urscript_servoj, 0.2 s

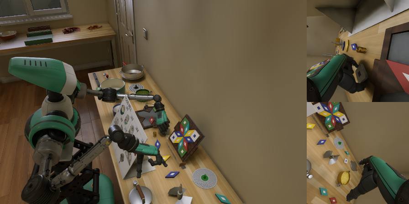R joints 52 92 -16 112 76 -79 -4, 470 -468 320, 13 -44 -89, 96 26 1, 72, tips 15 -12 123, 15 106 124, 6 43 74, -10 40 66, -21 39 60. L joints 66 16 -46 50 87 -72 -109, 649 59 15, 43 -20 -88, 41 91 0, 35, tips 15 -13 124, 15 -81 125, 6 -44 74, -10 -40 66, -22 -39 59. Torso joints 234. Base. Camera 382 -1036 1073, 14 80 -59, 98 -18 -2
servoj([0.9044, 1.6122, -0.2787, 1.9501, 1.3240, -1.3739, -0.0774]) # right
rq_move(64) # right
set_thumb([0.015, -0.012, 0.123]) # right
set_index([0.015, 0.106, 0.124]) # right
set_middle([0.006, 0.043, 0.074]) # right
set_ring([-0.010, 0.040, 0.066]) # right
set_little([-0.021, 0.039, 0.060]) # right
servoj([1.1540, 0.2812, -0.8000, 0.8686, 1.5143, -1.2604, -1.9040]) # left
rq_move(162) # left
set_thumb([0.015, -0.013, 0.124]) # left
set_index([0.015, -0.081, 0.125]) # left
set_middle([0.006, -0.044, 0.074]) # left
set_ring([-0.010, -0.040, 0.066]) # left
set_little([-0.022, -0.039, 0.059]) # left
set_torso([0.234])
set_base([0.000, 0.000, 0.0000])

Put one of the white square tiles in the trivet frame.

rq_move(65) # right
set_index([0.016, 0.106, 0.124]) # right
rq_move(190) # left
set_thumb([0.015, -0.022, 0.124]) # left
set_index([0.015, -0.077, 0.125]) # left
set_little([-0.021, -0.039, 0.059]) # left
set_base([0.000, 0.000, -0.0001])
